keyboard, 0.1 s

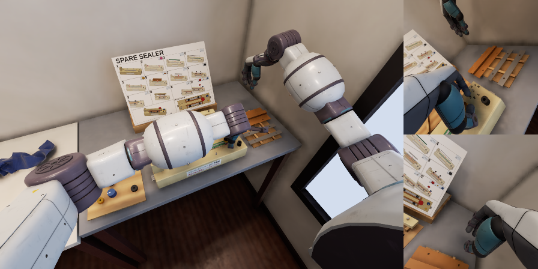R 228 500 767, 0 100 0, -31 0 95, 21, tips 21 37 154, 33 79 154, 9 79 155. L 115 603 504, 0 100 -1, -2 -1 -100, 11, tips 24 -36 133, 26 -81 135, 9 -55 93. Base. Head -24 48. Camera 1496, 0 75 66, 100 0 0

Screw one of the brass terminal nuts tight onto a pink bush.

L> a9 s5 x1
